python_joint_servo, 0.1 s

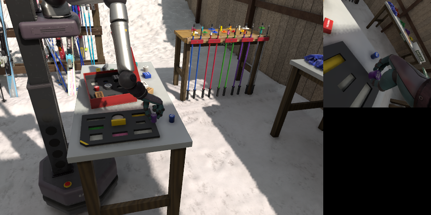R joints 48 89 -25 68 -73 -48 32, 397 -467 849, 2 -18 -98, 99 11 0, 22, tips 16 27 124, 24 65 125, 6 64 125, -10 41 57, -21 41 52. Torso joints 924. Base. Camera 66 -1332 1471, 33 78 -52, 93 -38 3
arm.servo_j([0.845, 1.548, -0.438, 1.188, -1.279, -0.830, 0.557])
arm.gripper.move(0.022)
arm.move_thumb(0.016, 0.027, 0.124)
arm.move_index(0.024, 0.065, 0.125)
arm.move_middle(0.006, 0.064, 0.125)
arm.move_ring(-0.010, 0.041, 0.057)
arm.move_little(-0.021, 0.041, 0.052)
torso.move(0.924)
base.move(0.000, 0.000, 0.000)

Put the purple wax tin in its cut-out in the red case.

arm.servo_j([0.809, 1.463, -0.417, 1.452, -1.254, -0.931, 0.268])
arm.gripper.move(0.007)
arm.move_thumb(0.017, 0.046, 0.118)
arm.move_index(0.023, 0.056, 0.123)
arm.move_middle(0.006, 0.055, 0.121)
arm.move_little(-0.021, 0.041, 0.051)
torso.move(0.926)
